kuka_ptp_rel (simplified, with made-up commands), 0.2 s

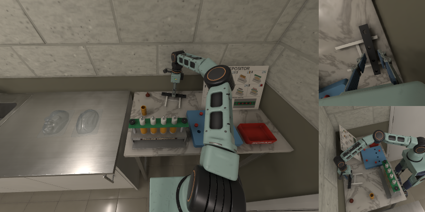R joints 23 71 58 54 -56 78 -57, 692 -6 49, 0 0 -100, 98 -20 0, 44. Torso joints 411. Base. Camera 0 132 647, 68 -2 -74, -3 -100 0

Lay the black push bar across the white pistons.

PTP_REL {A1 -0.13, A2 0.76, A3 -0.54, A4 0.02, A5 -0.16, A6 -0.89, A7 0.01}
